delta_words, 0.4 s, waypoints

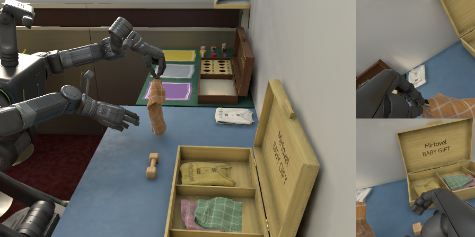R -182 576 1082, 41 68 61, 86 -6 -51, 47, tips 15 16 124, 23 78 125, 6 78 125, -10 40 66, -22 39 60. L -89 490 1293, 11 99 4, -99 12 -12, 0, tips 13 -38 125, 24 -49 125, 7 -51 126, -10 -43 56, -22 -42 51. Base. Camera 1561, -1 47 88, 100 1 0

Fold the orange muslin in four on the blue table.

R left 1 up 3 away 8 tipaway 3 cw 3t500500500i500499500m500500500r500500499l500500500 L right 1 up 68 tipaway 8 cw 3 tipright 2t504482494i498507497m499508496r500500500l500500500 B500500500
